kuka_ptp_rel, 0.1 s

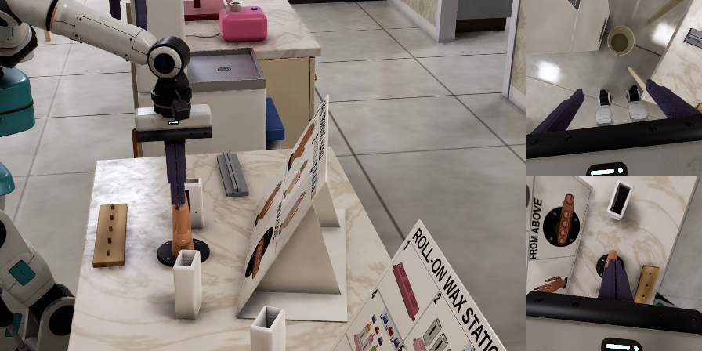R joints 32 126 -67 81 -53 69 74, 163 -714 162, 0 0 -100, -88 48 0, 0. L joints 116 10 -94 81 115 -94 72, 441 -5 276, 0 0 -100, 0 -100 0, 128. Torso joints 346. Base. Camera -471 -1866 802, 53 74 -42, 81 -59 -1

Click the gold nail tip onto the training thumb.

R: PTP_REL {A1 -0.07, A2 -0.24, A3 0.02, A4 -0.30, A5 0.00, A6 0.07, A7 -0.10}
R: GRIP(30.4)
L: PTP_REL {A1 -0.01, A2 -0.08, A3 -0.01, A4 -0.08, A5 -0.01, A6 -0.01, A7 -0.01}
